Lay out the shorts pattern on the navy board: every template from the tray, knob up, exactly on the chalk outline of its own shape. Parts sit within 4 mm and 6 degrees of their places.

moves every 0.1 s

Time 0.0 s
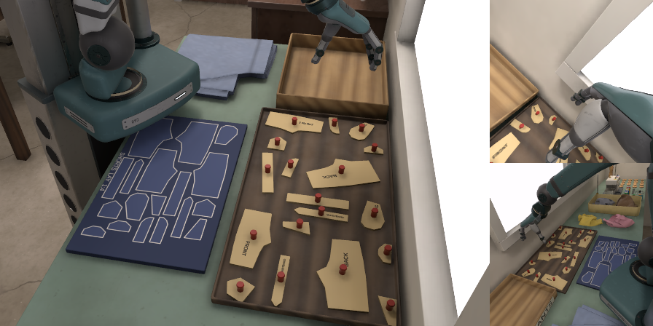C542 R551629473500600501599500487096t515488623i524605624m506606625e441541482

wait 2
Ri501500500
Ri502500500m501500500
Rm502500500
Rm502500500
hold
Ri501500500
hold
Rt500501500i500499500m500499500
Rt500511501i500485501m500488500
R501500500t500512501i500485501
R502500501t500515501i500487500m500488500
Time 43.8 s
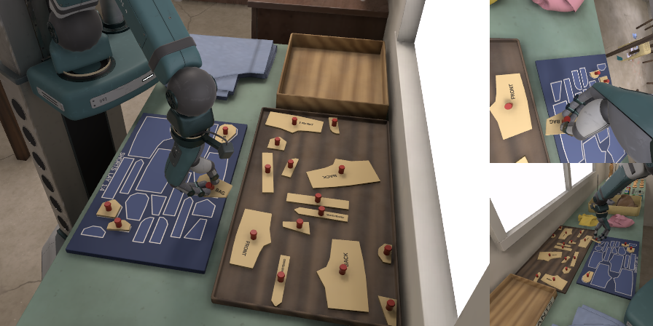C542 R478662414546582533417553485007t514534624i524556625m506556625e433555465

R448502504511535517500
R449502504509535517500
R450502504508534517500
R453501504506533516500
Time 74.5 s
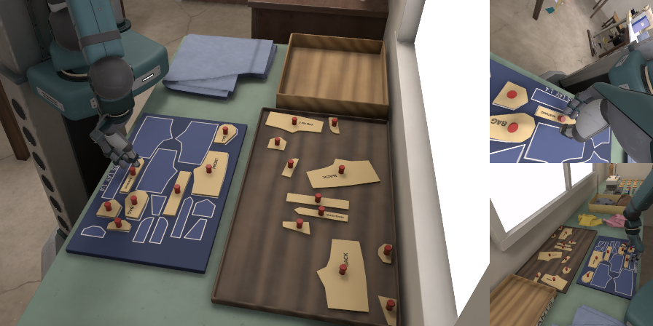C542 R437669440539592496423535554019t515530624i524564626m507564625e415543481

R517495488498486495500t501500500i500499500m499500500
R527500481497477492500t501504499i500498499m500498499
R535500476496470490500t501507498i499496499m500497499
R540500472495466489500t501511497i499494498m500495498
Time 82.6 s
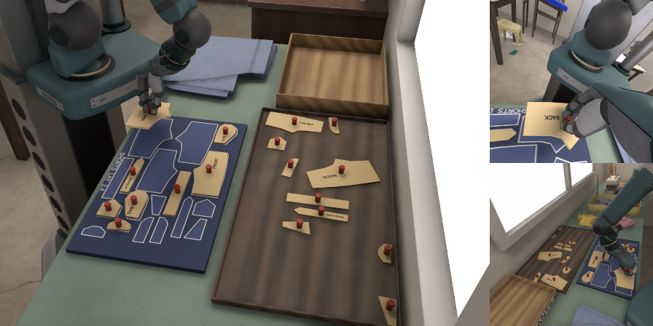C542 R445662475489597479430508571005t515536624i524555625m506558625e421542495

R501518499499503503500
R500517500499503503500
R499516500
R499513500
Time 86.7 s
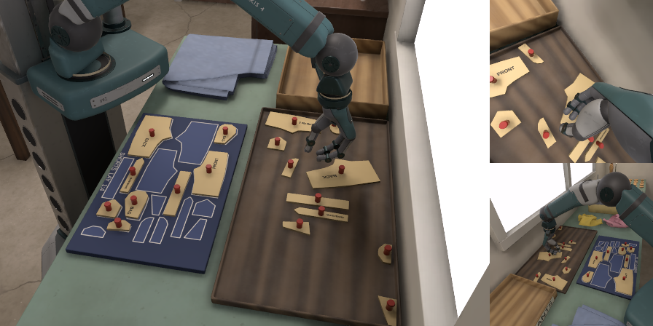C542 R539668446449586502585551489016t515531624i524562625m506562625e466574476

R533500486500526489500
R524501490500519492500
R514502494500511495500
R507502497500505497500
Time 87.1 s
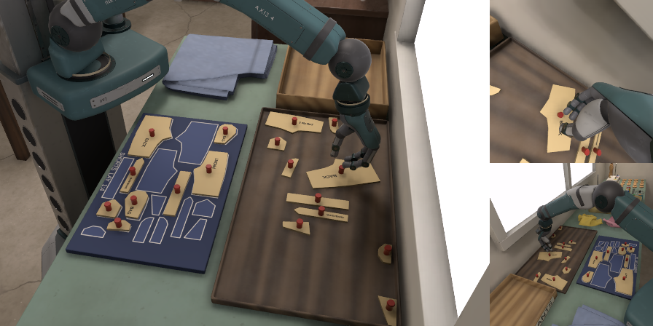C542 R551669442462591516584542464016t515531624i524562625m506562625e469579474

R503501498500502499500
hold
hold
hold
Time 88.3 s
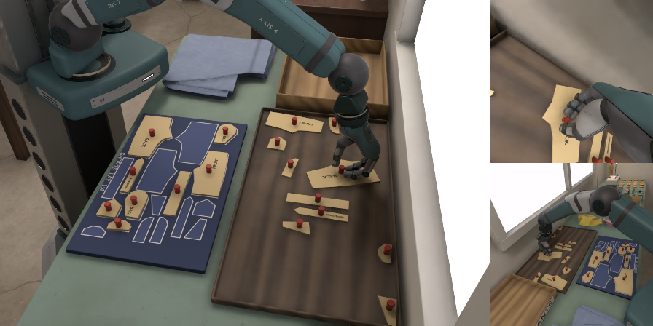C542 R552677443463591516584541464016t515531624i524562625m506562625e471583474

Rt500505500i500495500m500495500
R500501500
Rt500505500i500495500m500494500
R500501500t500500499i500495500m500497500
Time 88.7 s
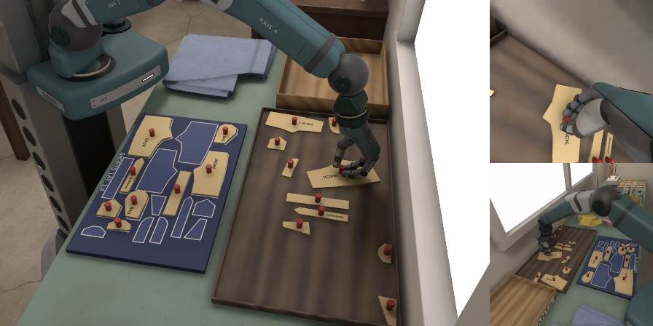C542 R552677443463591516584541464008t515534625i524557626m506558626e471583474

Rt500500499m500500499
Rt500504499i500500499m500499499
Rm500499499
hold
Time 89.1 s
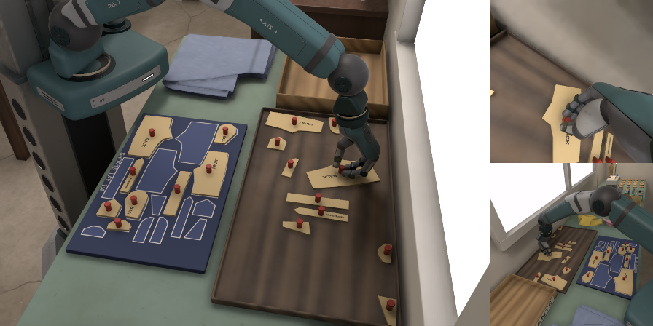C542 R552677443463591516584541464008t515534625i524557625m506558625e471583474

hold
R500496500
R500491500
R500482500
R498475500500499500500
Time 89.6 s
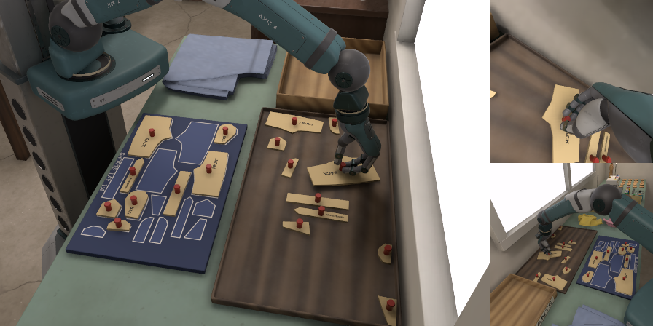C542 R552673443463591516584541464007t515535624i524558625m506558625e470581475

R489472504499496500500
R477474508498491500500
R464483514496485500500
R453493518495480501500i499498500
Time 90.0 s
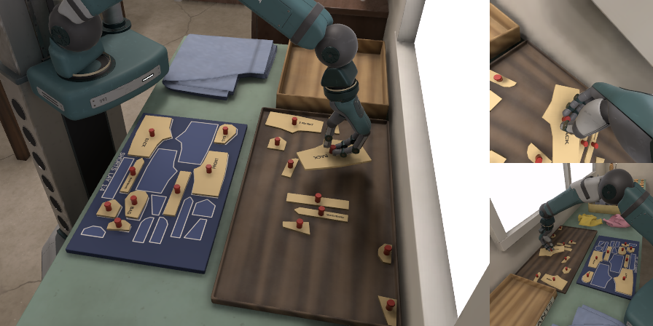C542 R543663446462592508588539473007t515535624i524558625m506558625e462569478

R446498521495477502500
R443498522495476503500
R442498522495476504500
R442497522495475504500
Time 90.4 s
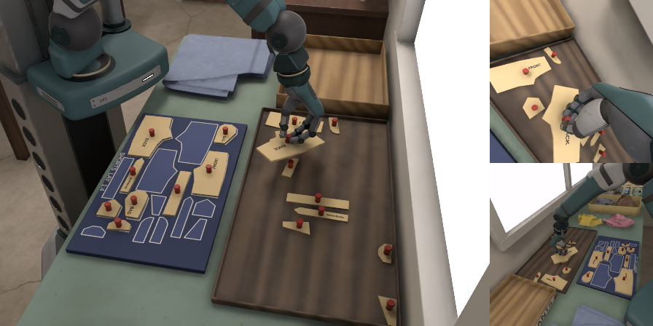C542 R520663454460591487591541501007t515535624i524557625m506558625e447554485

R442497522496475504500
R442497522496475505500
R442497522497475506500
R442497522497476506500
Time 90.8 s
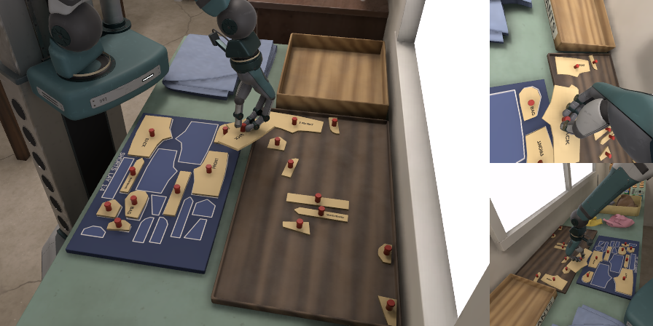C542 R495661463463587467583547531007t515535624i524557625m506558625e430544493

R444497521498477506500
R450497518498478506500
R461499514499483505500
R472500510500488504500
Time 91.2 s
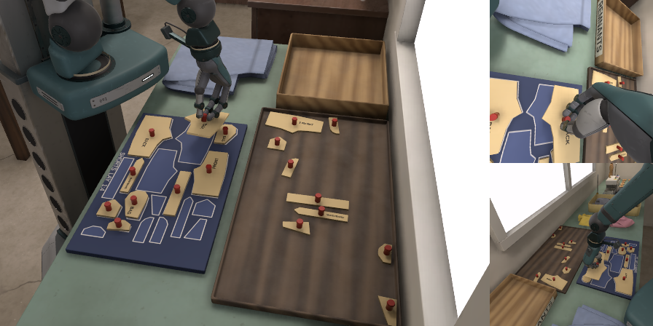C542 R474660470470583453567553552007t515535624i524557625m506558625e413540500

R483501506500493503500
R492501503500496502500
R497501501
hold
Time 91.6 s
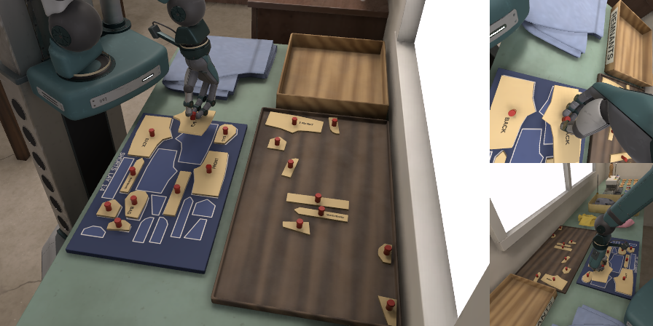C542 R469661472471582451561555557007t515535624i524557625m506558625e410540501

hold
hold
R500509500500503498500
R500519500500505497500
R500520500500504498500
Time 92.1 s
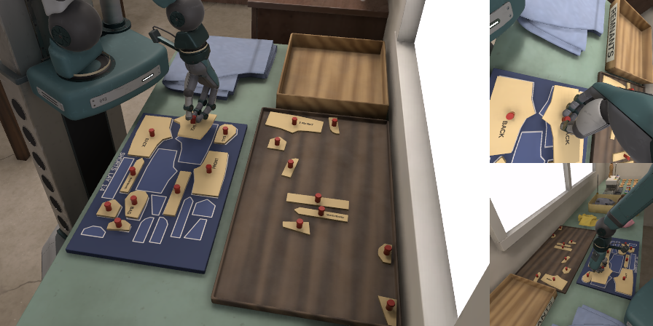C542 R469665472471583452564554554007t515535624i524557625m506558625e413540500

R500514500500502499500
R500508500
R500505500
R500505499
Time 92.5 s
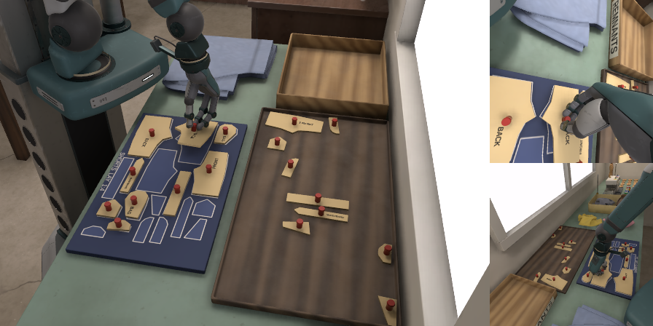C542 R469669472471583452565554553007t515535624i524557625m506558625e417541498

R499507498500501500500t500501500i500499500m500499500
R499508497
R499508497500501500500t500499500i500501500m500501500
R500507498t500497500i500504500m500503500
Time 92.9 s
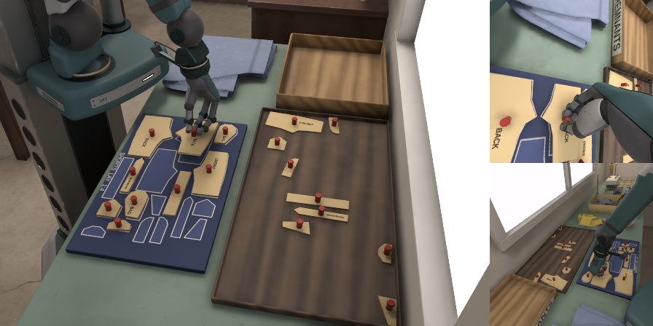C542 R469672471470583453566554552008t515534625i524557626m506558626e420541497

R500506498500501500500t500495500i500506500m500506500
Ri500506500
R500501499i500503500
hold
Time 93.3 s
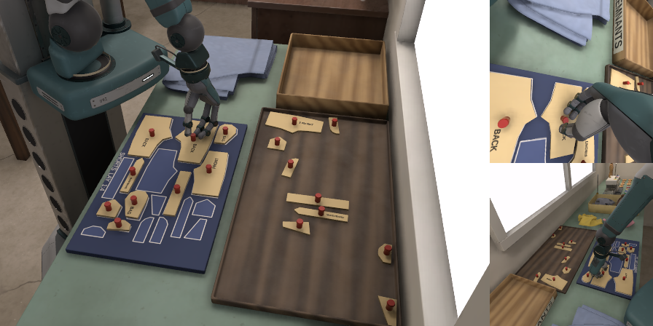C542 R469674470470583453567554552018t515530625i524564626m506564626e422542496

hold
R500496500
R500491500
R500486500
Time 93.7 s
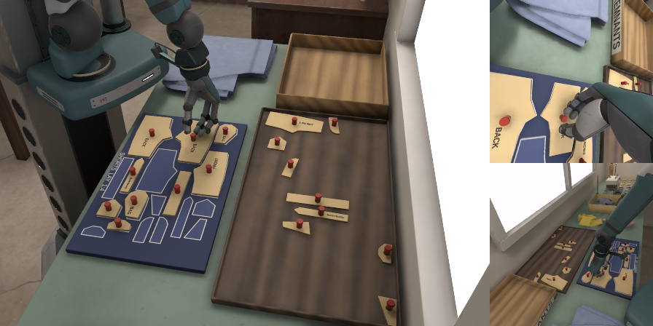C542 R469671470470583453567554552019t515530625i524564626m506564626e420541497

R501483500500501500500t500501500i500499500m500499500
R509488499501506499500
R519496497501512497500i500499500
R531500495503519496500
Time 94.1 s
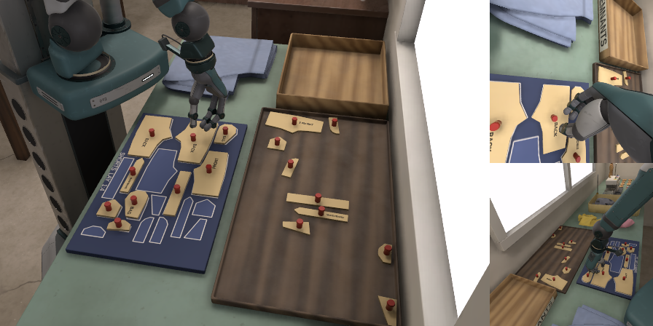C542 R475668470467584458574551544017t515531625i524563626m506563626e418541498

R540501495504525495500
R546501494505529494500
R548501493505530493500
R548500493506531493500
